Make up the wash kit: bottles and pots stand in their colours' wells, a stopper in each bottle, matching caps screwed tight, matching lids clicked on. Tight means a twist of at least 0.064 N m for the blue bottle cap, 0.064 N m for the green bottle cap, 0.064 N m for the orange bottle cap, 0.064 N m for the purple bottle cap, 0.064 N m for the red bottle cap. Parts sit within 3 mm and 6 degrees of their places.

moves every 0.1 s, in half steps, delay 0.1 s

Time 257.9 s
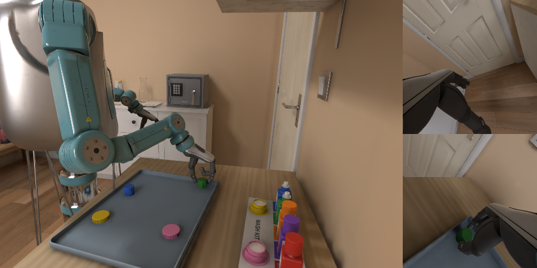C516 R499594440500600500600500502019t515523624i516569625m506543574e432547379 L426591571500600500407500462096t515512623i521394624m504394625e334522562

Rt500504500i500495500
R500496500t500499500i499500500
R502478498500498500500t500506498i500494498m500500499
R509458491500494500500t501513496i502487496m500500497
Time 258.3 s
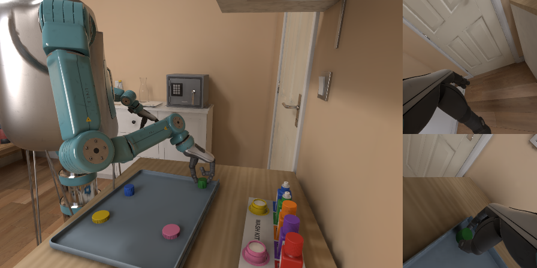C516 R499593440500600500600500503017t515524625i515567626m506543574e432547379 L426591571500600500407500462096t515512623i521394624m504394625e334522562

R527442472500490500500t502519495i503483495e533478465
R547436452500484500500m500500497
R567440432500478502500t501517496m500500497
R580448419500474502500i502483495m500500497
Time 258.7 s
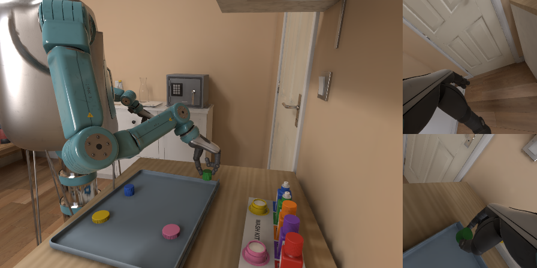C516 R506581433500600500599500512013t515527624i516566625m506544570e440540369 L426591571500600500407500462096t515512623i521394624m504394625e334522562

R587454412500474500500m500500497
R589458410500472500500
R589458410502472500500m500500497
R587458410502472500500
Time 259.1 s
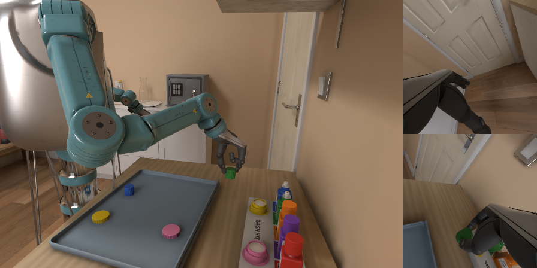C516 R525572414500600499595501532013t515527624i516566625m506544567e450526355 L426591571500600500407500462096t515512623i521394624m504394625e334522562

R587458412500472500500m500500497
R585460414500474500500
R578466419500478500500
R567478430500480498500m500501499
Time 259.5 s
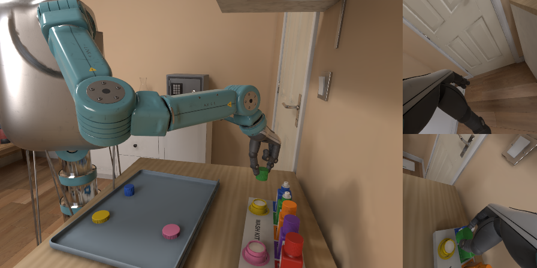C516 R543563396499600500587501549013t515527624i516566625m506544564e459515353 L426591571500600500407500462096t515512623i521394624m504394625e334522562

R547502452500486498500
R525522474500492500500
R509522491
R502514496
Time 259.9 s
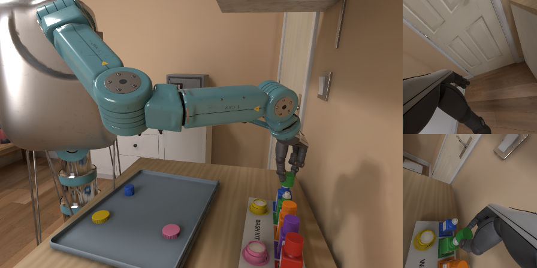C516 R552564387499600501582500557014t515527624i516566625m506545563e464515357 L426591571500600500407500462096t515512623i521394624m504394625e334522562

hold
R500504500
hold
hold
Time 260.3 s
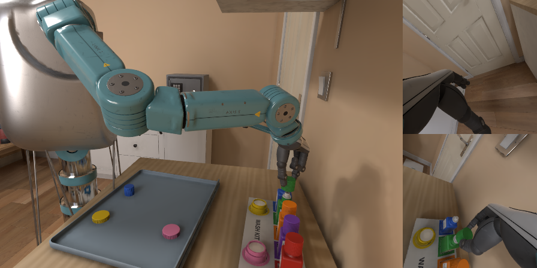C516 R552565387500600500582500557014t515527624i516566625m506545563e464515357 L426591571500600500407500462096t515512623i521394624m504394625e334522562

hold
R500502502
R500508502
R500510502
R500512500
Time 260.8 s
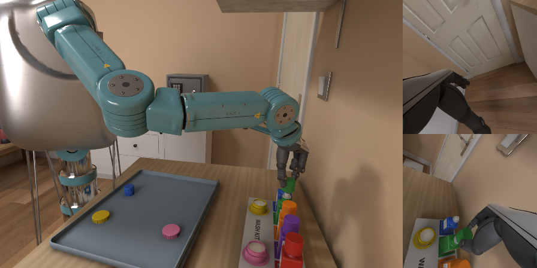C516 R552566387500600500582500557014t515527624i516566625m506545563e464515357 L426591571500600500407500462096t515512623i521394624m504394625e334522562

R500512500
R500510500t503517496
R500510500
R500510500
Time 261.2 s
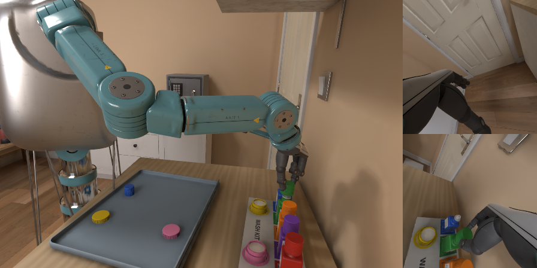C516 R552569387500600500582500557014t516527624i516566625m506545563e464516358 L426591571500600500407500462096t515512623i521394624m504394625e334522562

R500510500
R500510498
R500512498
R500512500
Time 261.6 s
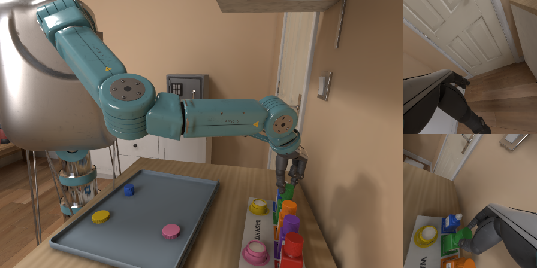C516 R552571387500600500582500557014t516527624i516566625m506545563e464517359 L426591571500600500407500462096t515512623i521394624m504394625e334522562

R500510502
R500510500
R500508500t501516495
R500506500
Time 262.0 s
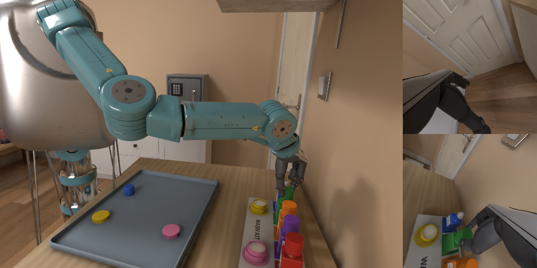C516 R552572387500600500582500557014t516527624i516566625m506545563e464518359 L426591571500600500407500462096t515512623i521394624m504394625e334522562

hold
R500500500
hold
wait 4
R500502500498518500500
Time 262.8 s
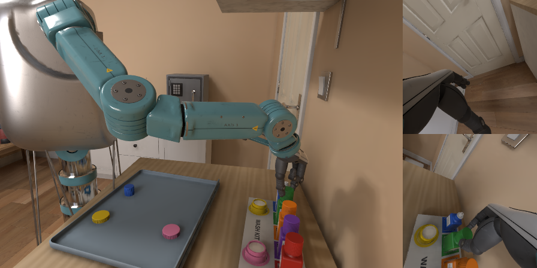C516 R552572387500600500582500557014t516527624i516566625m506545563e464518359 L426591571500600500407500462096t515512623i521394624m504394625e334522562

R500502500498542500500
R498502502500568500500e475532506
R498502502500588500500
R500502500500600500500
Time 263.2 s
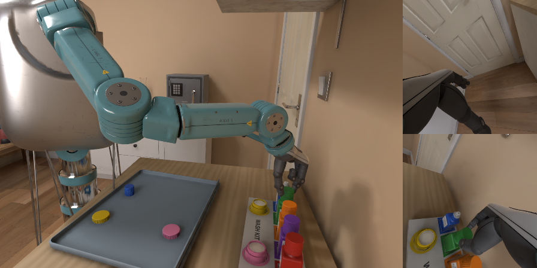C516 R552573387500600500597500524014t516527624i516566625m506545563e460523360 L426591571500600500407500462096t515512623i521394624m504394625e334522562

R500502500500604500500
R500502500500604500500
R500502500498604500500
R500502502498606500500
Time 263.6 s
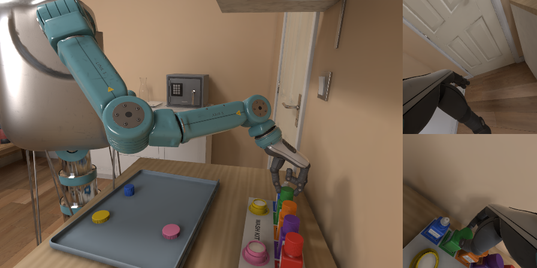C516 R552573387500600501588500452014t516527624i516566625m506545563e463530374 L426591571500600500407500462096t515512623i521394624m504394625e334522562

R500502502500606500500
R500502502500604502500
R498502502500602502500
R498502504498590502500
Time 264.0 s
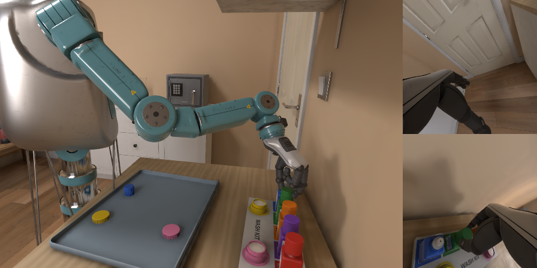C516 R552573387501600501530501405014t516527624i516566625m506545563e475525394 L426591571500600500407500462096t515512623i521394624m504394625e334522562

R500502504498574502500
R500502502500544502500
R498500502500518500500
hold
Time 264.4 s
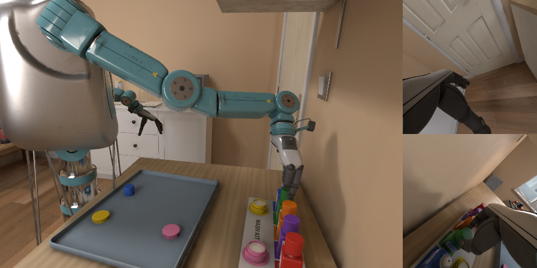C516 R552573387500600500486500401014t516527624i516566625m506545563e483513404 L426591571500600500407500462096t515512623i521394624m504394625e334522562

hold
R500502502500496500500t500514497i501486496
R500502502500492500500t500506499i500494499
R500502500500484502500t500499500i501500500
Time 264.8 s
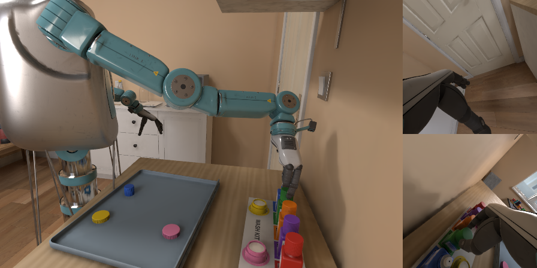C516 R552573387500600499487500401014t516526624i515566625m506545563e483515403 L426591571500600500407500462096t515512623i521394624m504394625e334522562

R502502500502472500500t500499500i501501500
R502502500502446500500t500498500i501501500
R500500498500422500500t500498500i500502500
R498500500500410500500t500496500i500504500m500500501e438554414
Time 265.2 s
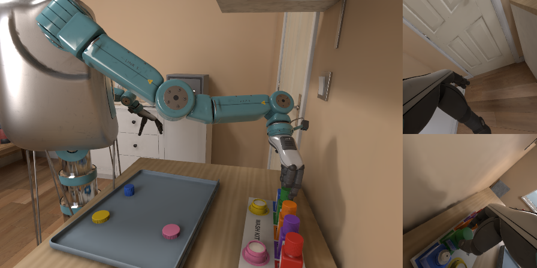C516 R552573387500600500516500401018t516524624i516568625m506545563e474526395 L426591571500600500407500462096t515512623i521394624m504394625e334522562

R500500500500404500500t500495500i500505500m500499505
R500500500500402500500t499497500i499504500m500500506
R500500500502402500500m500500506
R502498500502400500500m500500506
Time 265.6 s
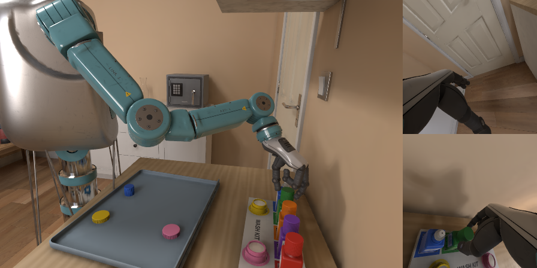C516 R552573387500600499576500435024t515520624i516573625m506544568e463531376 L426591571500600500407500462096t515512623i521394624m504394625e334522562

R502498500502400500500m500499505
R502498498502402500500
R502498498502402500500
R502498498502404500500
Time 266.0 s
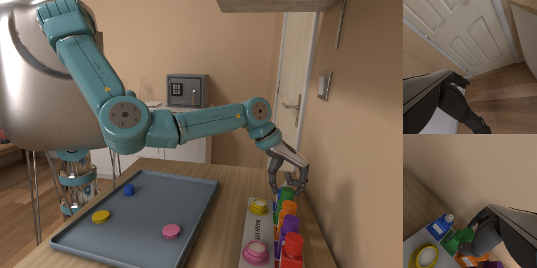C516 R552573387499600499600501503024t515520624i515574625m506543574e459524362 L426591571500600500407500462096t515512623i521394624m504394625e334522562

R504498498504408498500e526456480
R504498496504412500500
R505498494502412500500
R502498498500416500500
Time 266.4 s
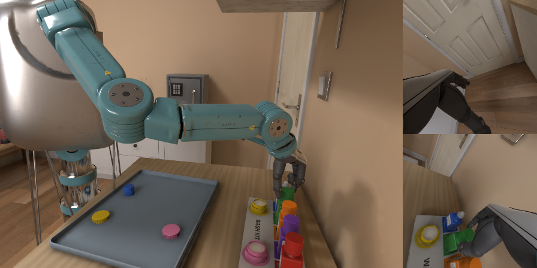C516 R552573387499600499577501564024t515520624i515574625m506543574e467517362 L426591571500600500407500462096t515512623i521394624m504394625e334522562

R502498502500428498500
R500498502500448498500
R500498500500474500500
hold
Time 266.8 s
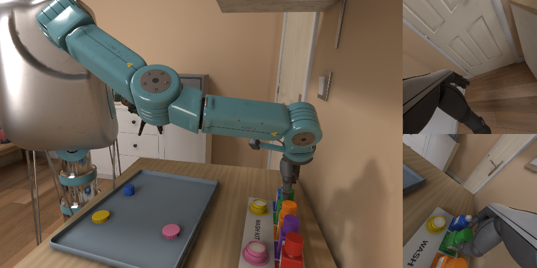C516 R552573387500600500540500591024t515520624i515574625m506543574e477511371 L426591571500600500407500462096t515512623i521394624m504394625e334522562

R500500500
R500500500500500500500
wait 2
R500500500500502500500t500505500i500495500
R500500500500508500500t500510500i500489500
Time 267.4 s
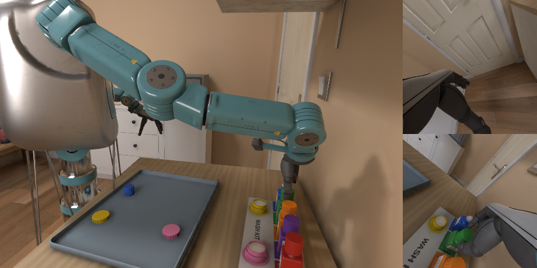C516 R552573387500600500539500592024t515520624i515574625m506543574e477511372 L426591571500600500407500462096t515512623i521394624m504394625e334522562

R500500500500516500500t500512500i500488500
R500502500500528500500t500501500i500497500
R500502498500554500500t501507498i501492497m500500499
R500502498500578500500t502514496i503486495m500500497
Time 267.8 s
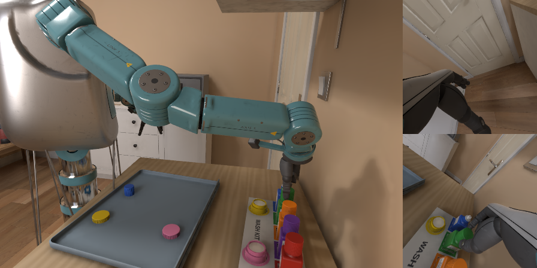C516 R552573387500600500554500584015t514525625i515567626m506543574e470516365 L426591571500600500407500462096t515512623i521394624m504394625e334522562

R498500502500592500500t502519494i502484494e437540464
R500500504502596500500t502518495m500500497e448550493
R500500502502598498500t502519495i502483495m500500497
R502500500500600498500t502518495m500500497
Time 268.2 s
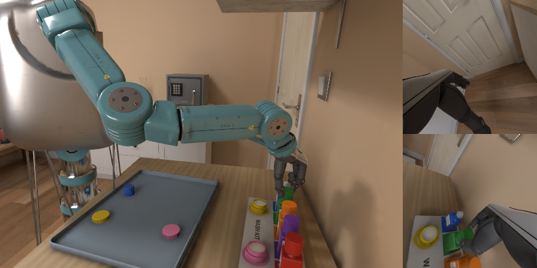C516 R552573387499600500594501533013t515527624i515566625m506543570e460524361 L426591571500600500407500462096t515512623i521394624m504394625e334522562

R502500500500600500500m500500497
R502500500500600500500
R500500500498600500500m500500497
R500500500498598500500
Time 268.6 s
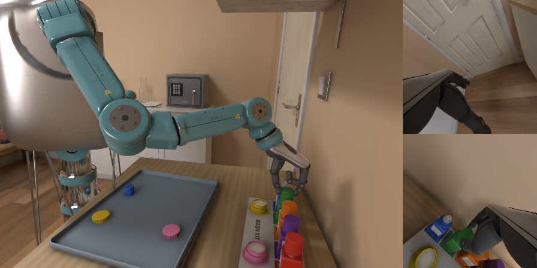C516 R552573387500600501593500463013t514527624i515566625m507543567e461531373 L426591571500600500407500462096t515512623i521394624m504394625e334522562

R500500502500598500500t503518495m500500497
R500500502500598502500
R500500502500600502500
R500500502498598502500m500501499
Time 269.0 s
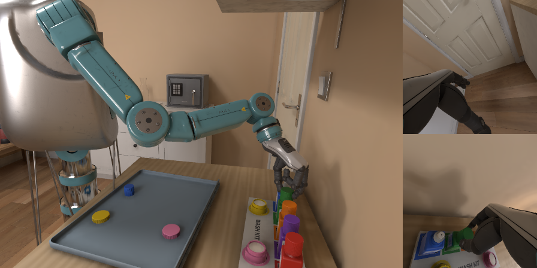C516 R552573387501600501546500411013t515527624i515566625m507543564e471529392 L426591571500600500407500462096t515512623i521394624m504394625e334522562

R500500504498584502500
R500498504500570502500
R500498502500544502500
R498498502500518502500
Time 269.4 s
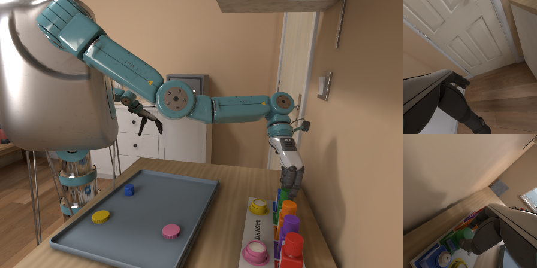C516 R552573387500600500490500401013t515527624i515566625m507544563e483515404 L426591571500600500407500462096t515512623i521394624m504394625e334522562

R498500502500504500500
hold
hold
R500500500500496500500t502514496i502487496
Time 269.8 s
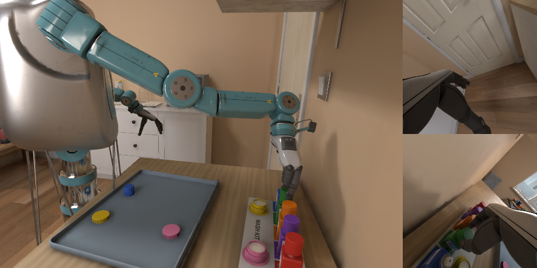C516 R552573387500600500486500401013t515527624i515566625m507544563e483514405 L426591571500600500407500462096t515512623i521394624m504394625e334522562

R500500500500492500500t501505499i501495499
R500500500500484500500t500499500i500501500
R502500500500472500500t500499500i500501500
R500500498500448500500t500498500i500502500
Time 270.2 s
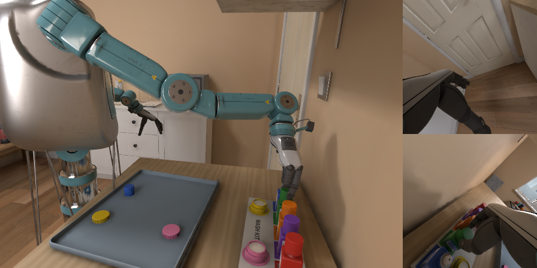C516 R552573387500600500495500400016t515525624i515568625m507544563e480519402 L426591571500600500407500462096t515512623i521394624m504394625e334522562

R500500498500424500500t500498500i500502500
R498500500500410500500t500495500i500505500m500500502
R500500500500404500500m500499506e440538414
R500500502500402500500m500498507
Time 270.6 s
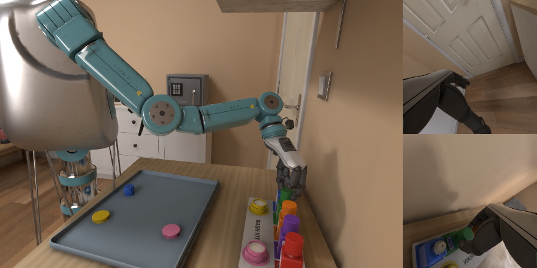C516 R552573387500600500548500413021t515522624i515572625m507544564e467532387 L426591571500600500407500462096t515512623i521394624m504394625e334522562

R500498502502400500500m500499507
R500498500502400500500m500500505
R502498498502402500500m500501504
R502500498502402500500
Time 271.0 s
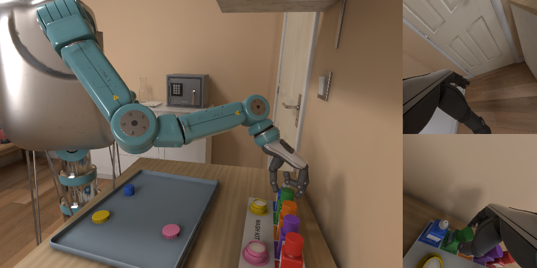C516 R552573387500600499595500467023t515520624i515574625m507543572e459531370 L426591571500600500407500462096t515512623i521394624m504394625e334522562

R502498498502402500500
R502498498502404500500
R504498498502406500500
R504498496502406500500
